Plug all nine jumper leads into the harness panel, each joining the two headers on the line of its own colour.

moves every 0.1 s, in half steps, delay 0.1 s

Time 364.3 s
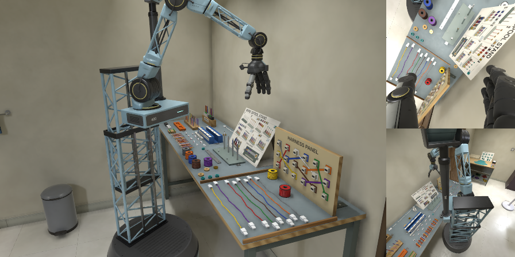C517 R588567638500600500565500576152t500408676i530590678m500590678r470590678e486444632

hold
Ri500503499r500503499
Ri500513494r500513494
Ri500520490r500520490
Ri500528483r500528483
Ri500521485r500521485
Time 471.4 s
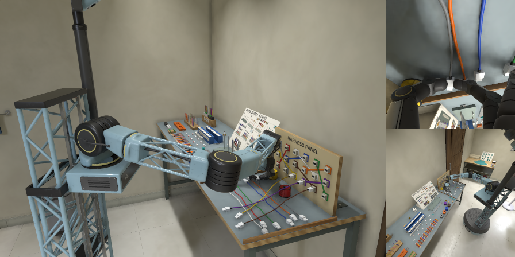C517 R584675593489592538401490497010t500482658i530626656m500515660r470627655e526604471

R500504500t500506497m500490496
R500506500t500500501m500499500
R499508503t500499500m500501500
R499512503
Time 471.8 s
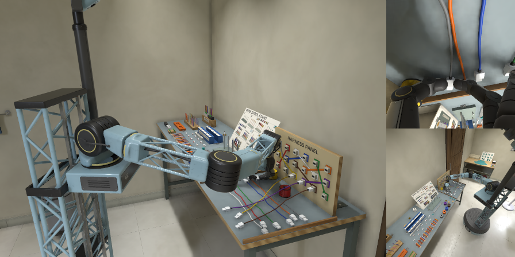C517 R584675593489592538401490497011t500481658i530626656m500515660r470627655e526604471

R499514503t500498500m500501500
R500514500t500498500m500501500
Rt500494500m500505500
Rt500493501i500497502m500506500r500499501
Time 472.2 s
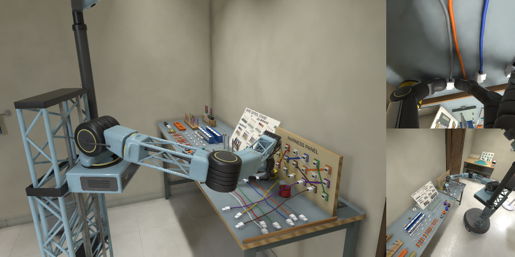C517 R584676594489592538401489497014t500480657i530628654m500518660r470627655e527604472

R500508500t500492502i500497503m500506500
Ri500496504m500502500r500499501
Rt500493503i500495504r500499501
Ri500496503
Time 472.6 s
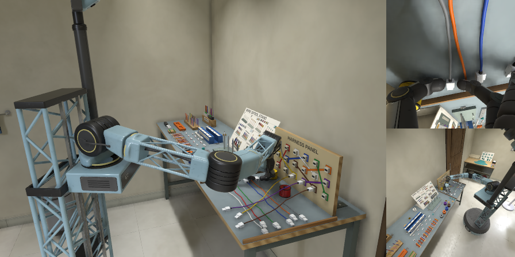C517 R584677594488592538401489497024t500476656i530627654m500523660r470626656e527604472

Ri500496504
Rt500499503m500498500
R501504504t500503502i500497503m500495500
R500502506t500504502m500495500
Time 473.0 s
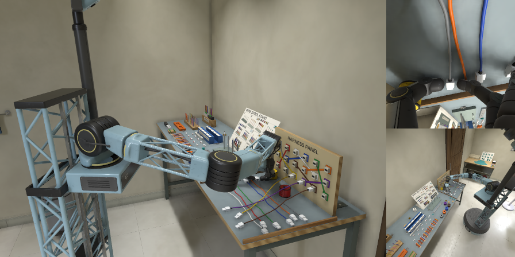C517 R584676594488592538401489497024t500475656i530627654m500523660r470625657e527604472

R500508506m500495500
R499512503t500503501m500495500
R500514500t500503501m500499500
Rt500502498m500493496r500499501
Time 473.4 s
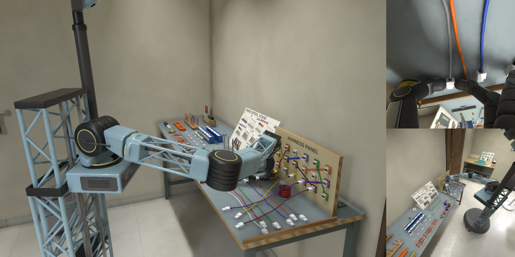C517 R584676594488592538401489497015t500479657i530626655m500517660r470625657e527604473

R498510501t500512493i500495505m500478486r500496503
R498506501t500520487i500491508m500466474r500492506
R501492502t500523486i500489509m500465473r500493506e497502492
R501478502t500524485i500491508m500464473r500492506e499494492
